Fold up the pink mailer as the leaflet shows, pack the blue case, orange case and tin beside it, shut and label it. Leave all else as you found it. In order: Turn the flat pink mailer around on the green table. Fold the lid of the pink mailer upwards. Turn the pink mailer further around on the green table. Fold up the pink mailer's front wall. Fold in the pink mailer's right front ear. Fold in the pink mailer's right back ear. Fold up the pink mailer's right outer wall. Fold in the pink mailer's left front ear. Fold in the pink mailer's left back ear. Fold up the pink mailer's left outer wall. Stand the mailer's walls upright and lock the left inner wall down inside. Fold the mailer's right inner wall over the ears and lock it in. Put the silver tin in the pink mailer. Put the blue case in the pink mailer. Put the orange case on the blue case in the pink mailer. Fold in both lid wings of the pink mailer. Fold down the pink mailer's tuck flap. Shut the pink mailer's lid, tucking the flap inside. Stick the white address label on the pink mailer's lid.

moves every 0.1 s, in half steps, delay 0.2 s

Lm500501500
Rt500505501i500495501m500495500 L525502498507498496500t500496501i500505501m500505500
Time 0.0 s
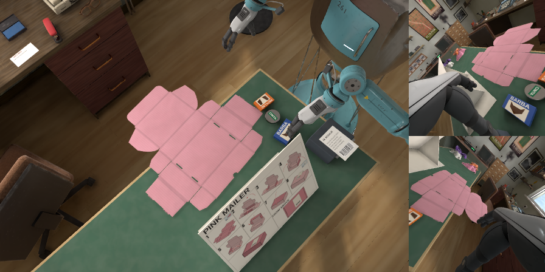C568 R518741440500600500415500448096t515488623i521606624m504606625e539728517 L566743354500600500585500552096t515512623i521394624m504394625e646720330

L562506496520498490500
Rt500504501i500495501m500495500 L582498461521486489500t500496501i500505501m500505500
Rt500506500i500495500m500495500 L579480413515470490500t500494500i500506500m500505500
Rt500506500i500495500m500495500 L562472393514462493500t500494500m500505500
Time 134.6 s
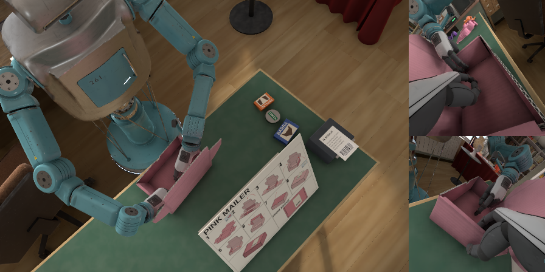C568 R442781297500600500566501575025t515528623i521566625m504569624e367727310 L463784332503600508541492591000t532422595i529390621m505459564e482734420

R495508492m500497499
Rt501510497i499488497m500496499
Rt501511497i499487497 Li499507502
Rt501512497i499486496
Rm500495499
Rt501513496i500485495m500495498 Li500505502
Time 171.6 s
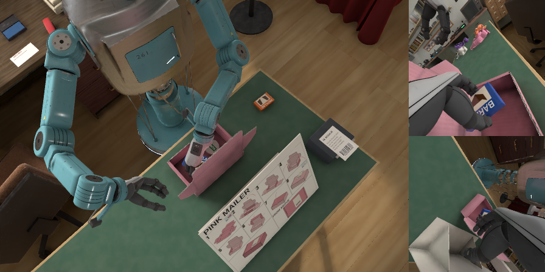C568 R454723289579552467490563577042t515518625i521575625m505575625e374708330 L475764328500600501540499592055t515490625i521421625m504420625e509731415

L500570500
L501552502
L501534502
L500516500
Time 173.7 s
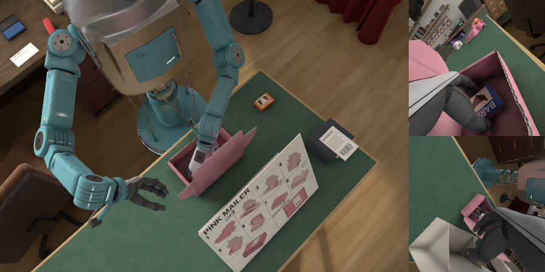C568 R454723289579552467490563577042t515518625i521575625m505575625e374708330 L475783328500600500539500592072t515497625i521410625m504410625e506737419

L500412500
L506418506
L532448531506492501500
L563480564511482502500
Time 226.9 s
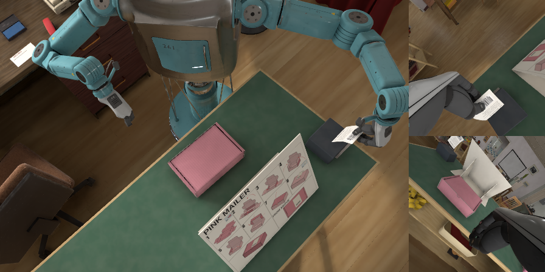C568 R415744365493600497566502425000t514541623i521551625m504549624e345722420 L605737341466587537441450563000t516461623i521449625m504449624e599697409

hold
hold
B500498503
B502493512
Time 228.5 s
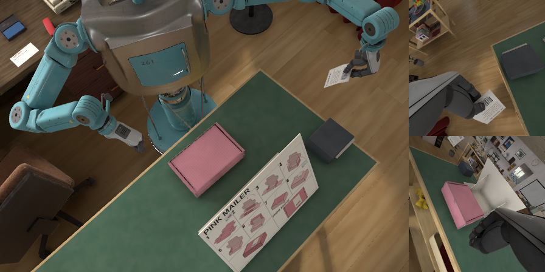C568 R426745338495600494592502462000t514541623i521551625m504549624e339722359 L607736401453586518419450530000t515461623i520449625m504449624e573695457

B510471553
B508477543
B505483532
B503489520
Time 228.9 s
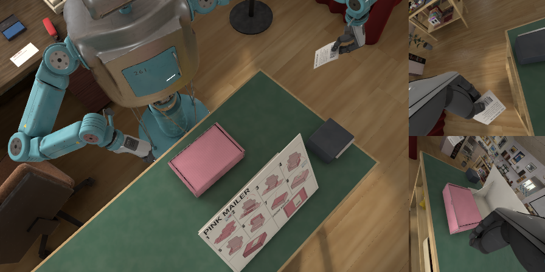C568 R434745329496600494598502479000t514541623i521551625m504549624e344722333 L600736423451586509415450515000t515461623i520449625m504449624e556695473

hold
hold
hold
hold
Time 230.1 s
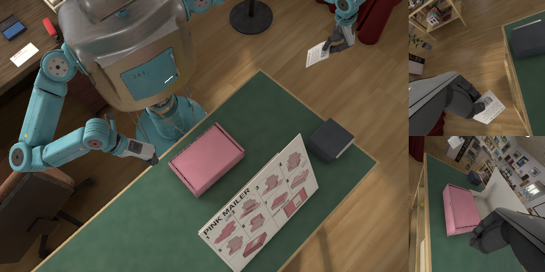C568 R436745327497600493599502483000t514541623i521551625m504549624e347722324 L593740422451586513416450521000t515461623i520449625m504449624e550698477

L384522370498570501500e513556420
L375506367498576501500e512546404
L364490372498580501500t500491497i500506498m500504498e508532392
L359476382498582501500e503518384
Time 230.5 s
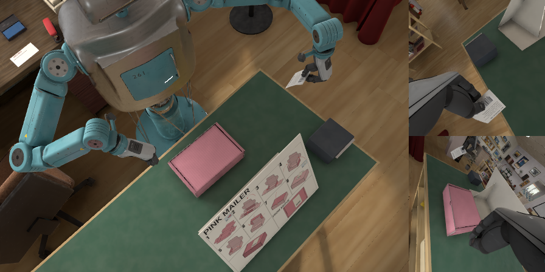C568 R436744327497600493599502483000t514541623i521551625m504549624e347722324 L574746401460587530430450551000t515460624i520448625m504449624e552708466

L361466397499582503500e497506382
L371462419501576502500e492496393
L390462441500566500500e489488409
L413468459498552501500e490484433
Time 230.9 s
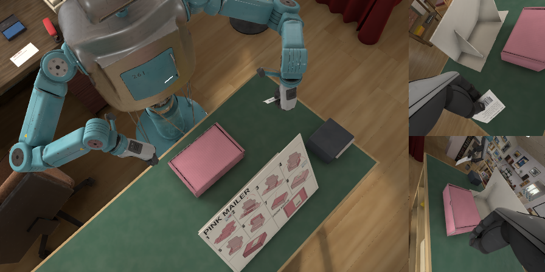C568 R436745327497600493599502483000t514541623i521551625m504549624e347722324 L543741375487586548477450583000t515460624i521449625m504450624e553712442

L443480475499534503500e492490458
L473490489499518503500e496494479
L493496497
hold
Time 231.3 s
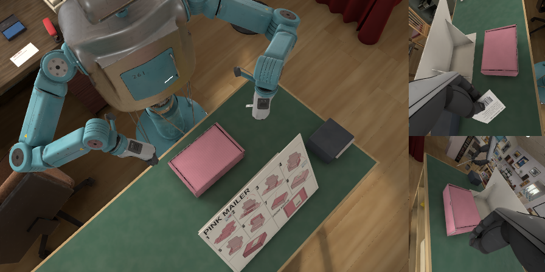C568 R436745327497600493599502483000t514541623i521551625m504549624e347722324 L528735368503587550505450586000t515460624i521449625m504450624e550710427

hold
hold
R528514481509476506500 L475490480491530501500e501474487
R558528465516452513500 L449480462483560499500e501460476
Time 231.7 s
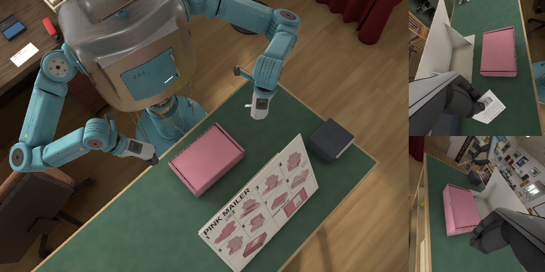C568 R436745327497600493599502483000t514541623i521551625m504549624e347722324 L527735367504587550507450586000t515460624i521449625m504450624e550709426

R574534456521442510500 L438478457483574496500e492470462
R574532459519442504500 L441482464487576494500e485488455
R570530464518448495500 L443488471490574492500e480494451
R565530465518452491500 L446498473496572491500
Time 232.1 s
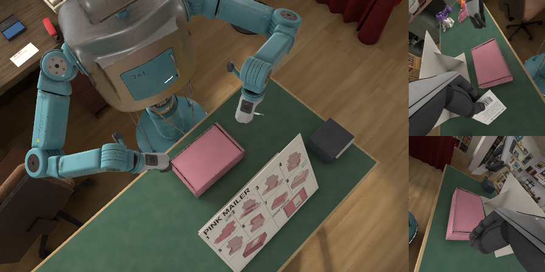C568 R448750320491600503598509516000t514541623i521551625m504549624e360724321 L518731360523590536541458581000t515460624i521449625m504450624e550704421

R560528468516460487500 L449504473499570491500
R550524474512470485500 L451508472501570490500
R529514486505484490500 L453510471501570490500e476478456
L453512468501570490500e474476457
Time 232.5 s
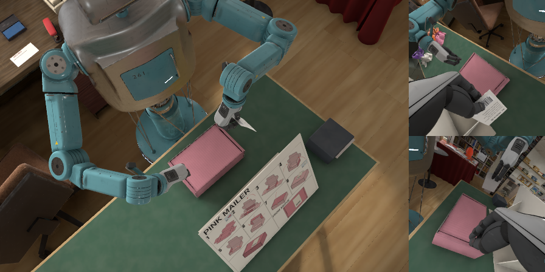C568 R461756314495599514588498547000t514541623i521551625m504549624e378725319 L508731354543589516574456552000t515460624i521449625m504450624e545703411

L453512468501568490500e469486456
L452518467503570491500
R499500498500500500500 L452524467503570491500
L450530468506570491500
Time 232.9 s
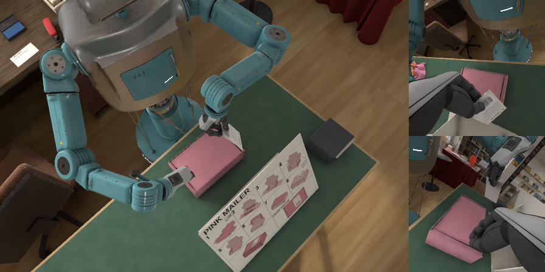C568 R463757313497599515586495551000t514541623i521551625m504549624e383726320 L500733347551586495585450515000t515460624i521449625m504450624e539700401

L450534468507570493500
L449536466510572493500e453492457
L449538466510572493500e452482460
L450534468508566495500e453488464
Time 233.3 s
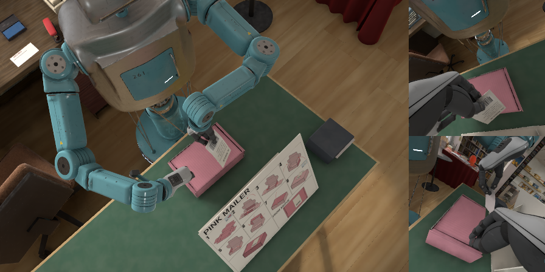C568 R463757313497599515586495551000t514541623i521551625m504549624e383726320 L488740338547583471576445465000t515460624i521449625m504450624e530701392

L468522480505542497500
L488508493502518499500
hold
hold
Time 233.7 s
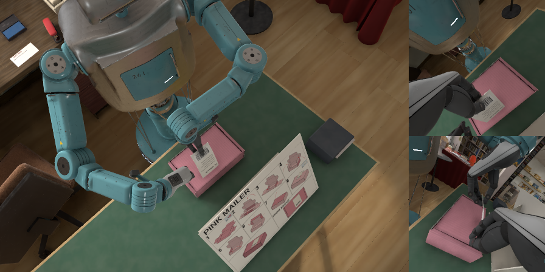C568 R463757313497599515586495551000t514541623i521551625m504549624e383726319 L479746333537584460555446437000t515460624i521449625m504450624e521699385

hold
R503500501500502500500 L495510503506502491500
R506500501500504500500 L490520507512504482500e468490480
R509502503 L483526511511504483500e472484483
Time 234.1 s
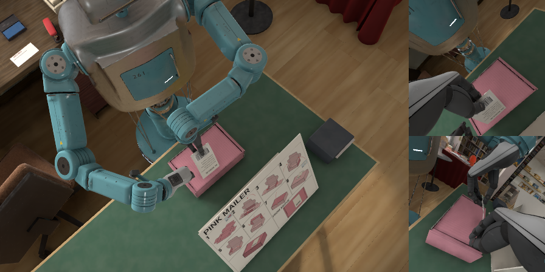C568 R463757313497599515586495551000t514541623i521551625m504549624e383726319 L479746333536584459554446436000t515460624i521449625m504450624e521699385

R515504505 L484530515503500491500e488492493
R531506511 L484532523496500493500e497508499
R546506515 L481534526493500493500
R558508527 L479536523490500492500
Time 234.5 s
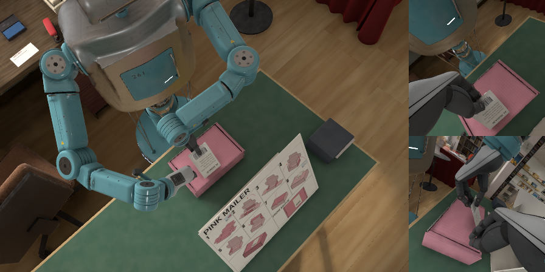C568 R466757313498599515587495550000t514541623i521551625m504549624e384726320 L477751336544582463548444432000t515460624i521449625m504450624e516697382

R566510536 L481536519490500492500
R569512543 L487530516490500492500
R559514543 L490524511492500495500
R536516534 L494514506496500498500
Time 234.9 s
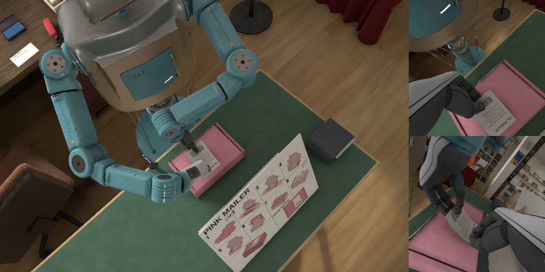C568 R477759318497599515586495550000t514541623i521551625m504549624e394726322 L473758340548577458544437436000t515460624i521449625m504450624e515701382

R515514519 L498508504
R503508508 L498502501498500501500
hold
hold
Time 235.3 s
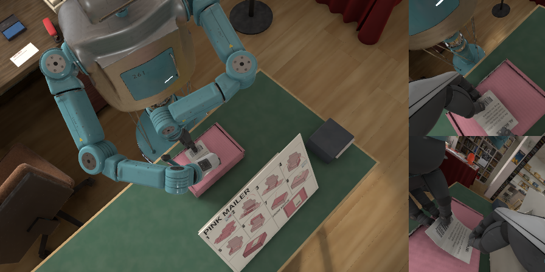C568 R485762325497599515587495550000t514541623i521551625m504549624e401727325 L472761341550574456543434438000t515460624i521449625m504450624e515702382

hold
hold
R499504498 L503498498t500493498i500504499m500503499
R500506500 L507496493t500498499i500501499m500501499
R500506500 L508494490t500501500i500499500m500499500
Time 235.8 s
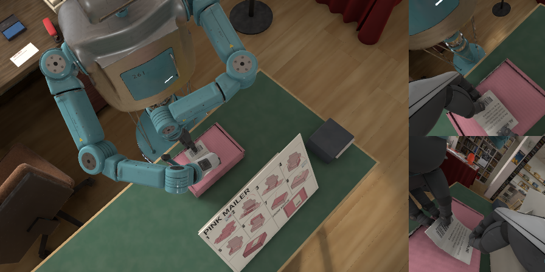C568 R485762325498599515587495550000t514541623i521551625m504549624e400727325 L472761341550574455543434439000t515460624i521449625m504450624e515702382

R500506500 L508494490t500501500i500498500m500498500
R500508500 Lt500502500i500498500m500498500
R500510500 Lt500503500i500497500m500497500
R500510500 Lt500506500i500492500m500493500
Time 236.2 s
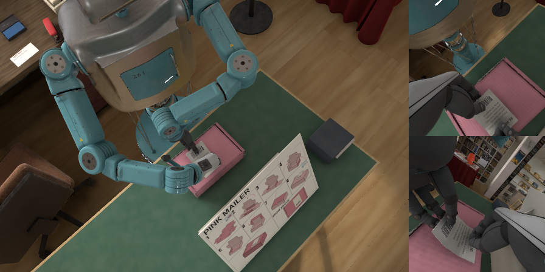C568 R485763325498599515587495550000t514541623i521551625m504549624e400728325 L473760340550574455543434439000t515462624i521448625m504448624e515702382

R500510500 L500500500t500510500i500486500m500488500
R500510500 Lt500507501i500486500m500490501
R500510500 Li500489500
Rt502513496i499491497m500497499 Li500493500m501498501
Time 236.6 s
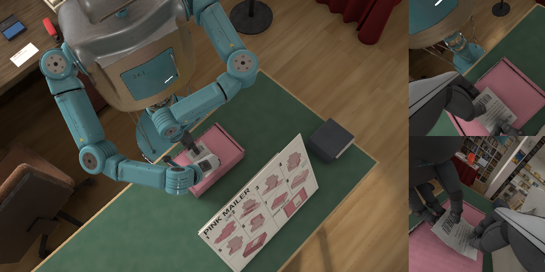C568 R485765325498599515587495550000t514541623i521551625m504549624e400729325 L474760339550574455543434439013t515468624i521440625m504441624e515702382

Rt503524490i498484493m501494498 Lt500501500m501499500
Rt504528486i498480490m501492496 Li500502501
Li500505501
R497508499i497481490 Li500505500
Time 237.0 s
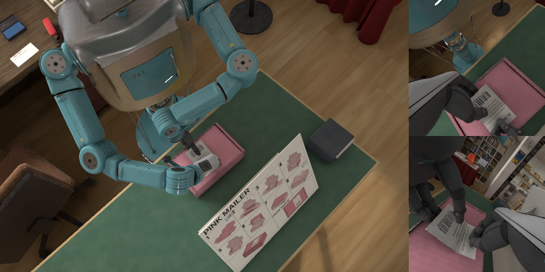C568 R485766325498599515587494550000t514543623i522550625m504548623e400729326 L474760339550574455543434439026t515472625i521428625m504434626e515702382

hold
R497506499 Li500502500
L498500501i500501500
R497508499 L494500506
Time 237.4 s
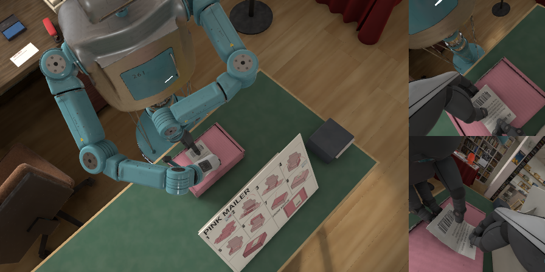C568 R485766325498599514586494550000t514545622i521550625m505547623e400729326 L474760339550574455543434439024t515472625i521433626m504434625e515702382

Rt504524487m500494497 L490500511
Rt503517491i498486493m499496498 L488502515
Rt502510495i499492496m499499500 L487502516
Rt501502499i501497499m499502502 L485502517
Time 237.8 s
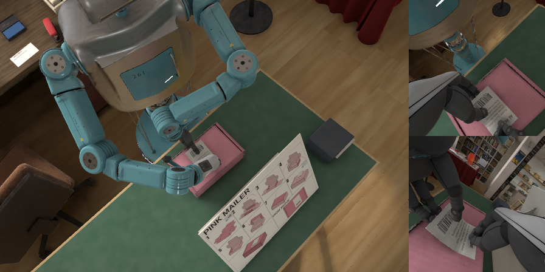C568 R485766325498599514586494550000t514545622i522549625m505547623e400729326 L473760341550574455543434439024t515472625i521434625m504434625e515702382

Rt501497500i503500500m499504503 L489500512
L494500506
hold
hold
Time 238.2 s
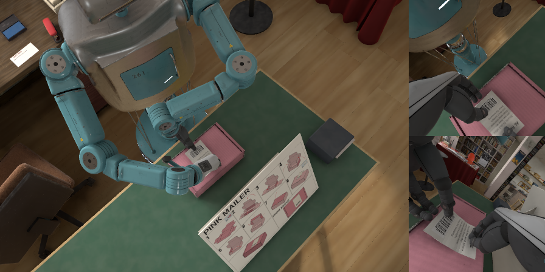C568 R485766325498599514587494550000t514543623i522551625m504547623e400729326 L470760344550574455543434439024t515472625i521435625m504434625e515702382

Rt499500500
Ri499499500
hold
hold
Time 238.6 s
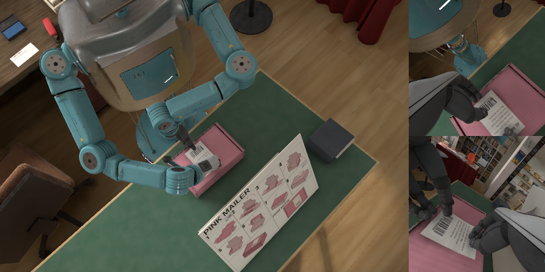C568 R485766325498599514587494550000t515541622i523551625m503547623e400729326 L469760344550574455543434439024t515472625i521435625m504434625e515703382

hold
R500506500i500498500 L483500518
R500506500501498502500 L476502540500498500500
R502506499m500504503 L508510557498490504500
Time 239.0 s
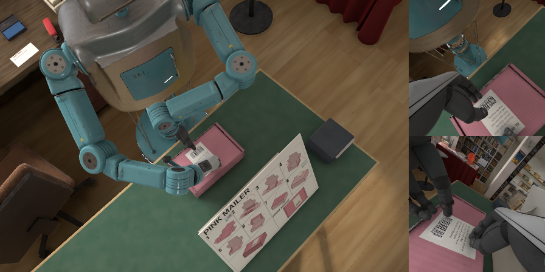C568 R485766325498599514587494550000t514541622i522551626m503547623e400729326 L469760344550574455543434439024t515472625i521435625m504434625e515703382

L553518563493482507500e573508546
R498506504498500501500 L578522569492478510500
R492504510496500498500 L576524562492478510500
R483506521495500496500t501512496i499493497m500501501 L553532534494484506500
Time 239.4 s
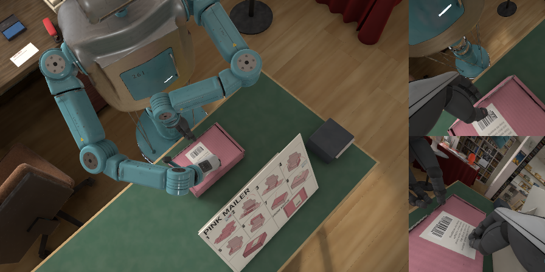C568 R485766325498599515586495551000t514540623i522549625m504546623e401729326 L472762355551574456548433443024t515472625i521434625m504434625e521704386

R477506527493500497500t503523490i498486493m500497498 L529536505495492503500
R474508529493500497500t504528487i497483491m500494497 L510524493
R474506529492500495500i499483491m501494497 L504510495
R474506529492500495500 L502502496499502498500m499501500
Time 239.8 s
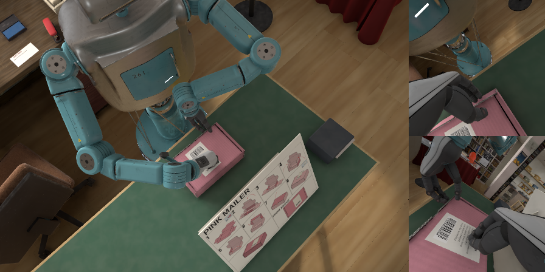C568 R484766328500599511586495551000t514542622i522547625m504547623e396731325 L483767363552575458557433452024t515472625i521434625m505434625e534708397

R474506529492500495500
R474506529493500497500t506525488
R474508529493500497500 Lm500502500
R474508529492500495500
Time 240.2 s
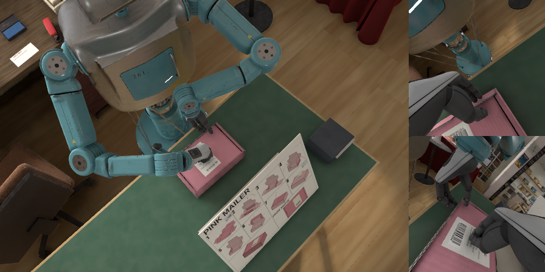C568 R478766334504600504586495551000t513545622i520548625m504548624e388735326 L483769362552574458557433453024t515472625i521435625m504433625e534708398

R475508528493500497500m501492496 L501500494500498500500
R481510519496500498500 L502500496501498502500
Rt505517491i499487493m501495497 Lm500503500
Rt504509496i500492497m502498499
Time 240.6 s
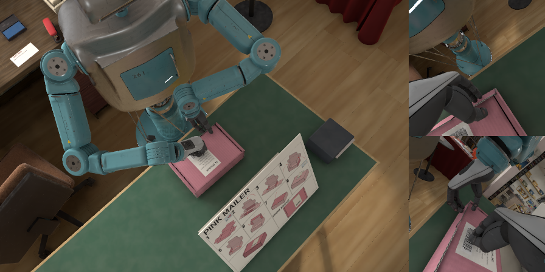C568 R474767339507600499586494551000t513546622i520548625m503548624e382737327 L483769362552574458557433453024t515472625i521434625m504433625e534708397

Rt502501499i501498499m501501500
Rt501497501i500501501m500502501
Rt501498500
hold
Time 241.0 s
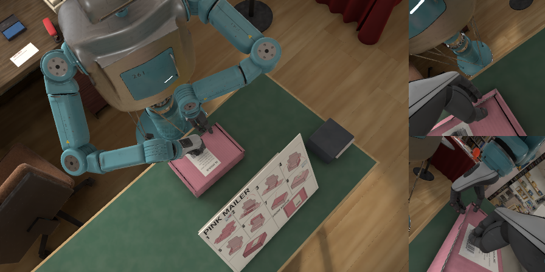C568 R472767341508600498586494551000t513544622i522549625m503549625e380737327 L483769363551575458558434453024t515472625i521434625m504434626e534708398

Rt502509496i500494497m500497499
R500498500503500508500t502505498i500498499m500501500
R503480498503500515500t501492501i500510502m500511502 Lm500503499
R522474479502500513500t501480502i499520501m500518501
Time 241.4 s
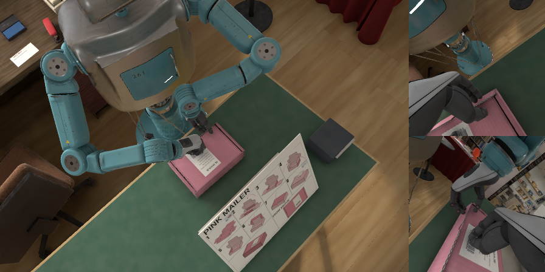C568 R472767341508600498586494551000t513543622i522549625m503549625e380737327 L483769363551575458558434453024t515472625i521435625m504434626e534708398

R543482453502500506500t501479502i499520500m501514500 Lm500502499
R555494438i499515499m501513499
R559498433t501494501i499506500m501507500 L501500497m500501499
R544506450i499502500
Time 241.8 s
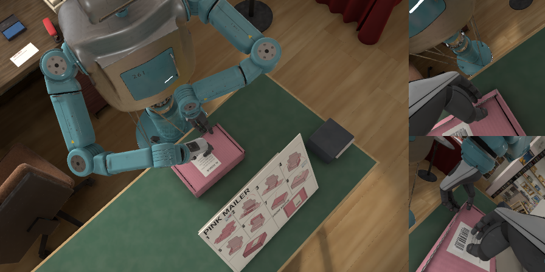C568 R478763335500600500586500551026t514525624i522568626m503566625e389733325 L484769362552575458558434453023t515472625i521435625m504435625e534708398

R523518473
R506522491
R502518499 Lm500501500
R494510509 Lm500500501
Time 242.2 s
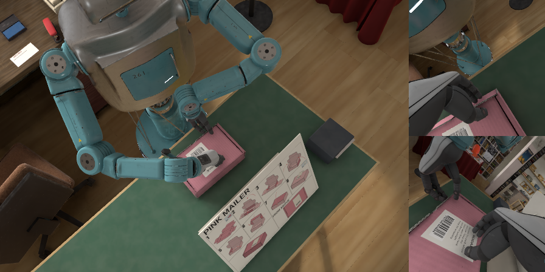C568 R485765326500600501586500551035t515522625i521571626m504571626e398729325 L484769362552575458558434453023t515472625i521434625m504435625e534708398

R481510519m500501500
R475510528e472510497
R472510530t501501500
R470510531t502500500m500501500
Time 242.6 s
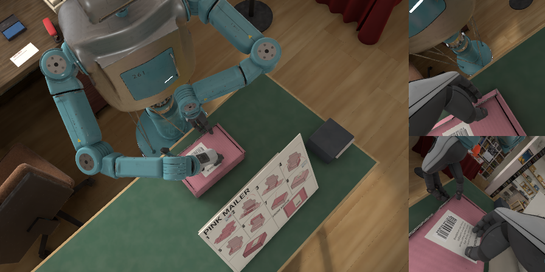C568 R484766328501600500586499551034t514522624i521571626m504571625e396731325 L484769362551575458558434453023t515472625i521434625m504435625e534708398

R470512531501500502500 Lm500499500
R470512531i501500500
R470512531t503499500 Lm500499499
R470512531
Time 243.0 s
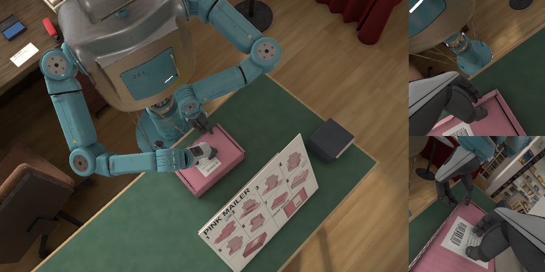C568 R479766334501600500586499551033t514523624i521571625m504572625e390733325 L484769362551575458558434453023t515472625i521434625m504434626e534708398

R470512531m500500501
R478512524 Lm500500501
Rt502498501i500501500
hold
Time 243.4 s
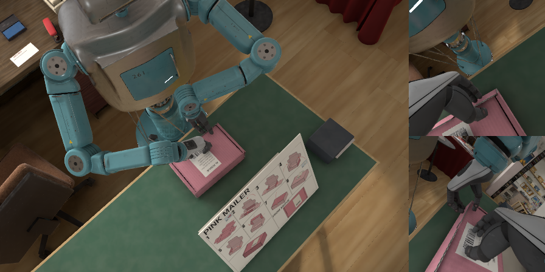C568 R474766340501600500586499551033t515523624i521571625m504571625e385735325 L484769362552575458558434453024t515472625i521434625m504434625e534708398

hold
R495486503t502494500i500504500m500506501 L494488523503498505500t500503500i500496500m500497500
R493464500t502487500i500509500m501513500 L489474545505494511500t500509500i500491500m500491500
R477452484501502502500t500484500i500514500m500517500 L504458550505484516500t500514500i500486500m500486500
